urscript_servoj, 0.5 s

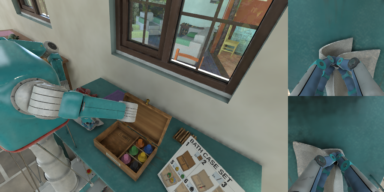R joints 54 33 -94 119 49 -78 -32, 245 -108 50, 0 1 -100, -71 71 1, 2, tips 0 -4 124, 5 0 127, 0 12 122, -14 0 123. L joints 70 31 -110 119 -127 64 160, 248 121 46, 0 0 -100, 69 72 0, 5, tips 0 5 123, 5 0 124, 0 -13 122, -12 0 122. Torso joints 572. Base. Camera -80 -699 811, 67 42 -61, 59 -80 10
servoj([0.9480, 0.5684, -1.6358, 2.0756, 0.8607, -1.3629, -0.5557]) # right
rq_move(250) # right
set_thumb([0.000, -0.004, 0.124]) # right
set_index([0.005, 0.000, 0.127]) # right
set_middle([0.000, 0.012, 0.122]) # right
set_ring([-0.014, 0.000, 0.123]) # right
servoj([1.2184, 0.5429, -1.9179, 2.0759, -2.2120, 1.1102, 2.7913]) # left
rq_move(246) # left
set_thumb([0.000, 0.005, 0.123]) # left
set_index([0.005, 0.000, 0.124]) # left
set_middle([0.000, -0.013, 0.122]) # left
set_ring([-0.012, 0.000, 0.122]) # left
set_torso([0.572])
set_base([0.000, 0.000, 0.0000])

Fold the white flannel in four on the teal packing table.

servoj([0.8866, 0.5465, -1.6917, 2.0975, 0.7642, -1.3724, -0.4965]) # right
rq_move(255) # right
set_thumb([0.000, 0.021, 0.106]) # right
set_index([-0.035, 0.000, 0.096]) # right
set_middle([0.000, -0.018, 0.100]) # right
set_ring([0.017, 0.000, 0.100]) # right
servoj([1.0362, 0.5374, -1.8453, 2.0940, -2.3381, 1.2429, 2.7799]) # left
rq_move(255) # left
set_thumb([0.000, -0.017, 0.107]) # left
set_index([-0.026, 0.000, 0.096]) # left
set_middle([0.000, 0.015, 0.101]) # left
set_ring([0.018, 0.000, 0.100]) # left
set_base([0.000, 0.000, 0.0004])
